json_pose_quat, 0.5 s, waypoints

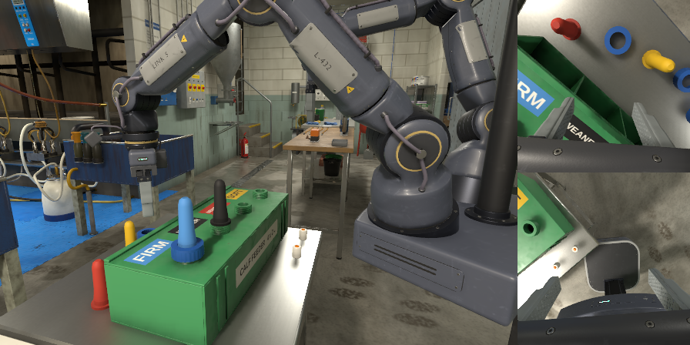R 375 46 330, 0 0 -100, 0 -100 0, 110. L 424 538 162, -1 -1 -100, 95 -31 0, 73. Base. Camera -215 736 382, 77 -59 -23, -61 -79 0
{"right": {"position": [0.375, 0.046, 0.330], "rotation": [0.000, 1.000, 0.000, 0.000], "gripper": 0.110}, "left": {"position": [0.424, 0.538, 0.162], "rotation": [0.002, 0.809, 0.588, -0.006], "gripper": 0.073}, "base": [0.000, 0.000, 0.000]}

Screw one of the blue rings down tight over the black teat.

{"right": {"position": [0.374, 0.048, 0.325], "rotation": [-0.001, 1.000, 0.008, 0.003]}, "left": {"position": [0.469, 0.604, 0.105], "rotation": [0.002, 0.617, 0.787, -0.001]}}
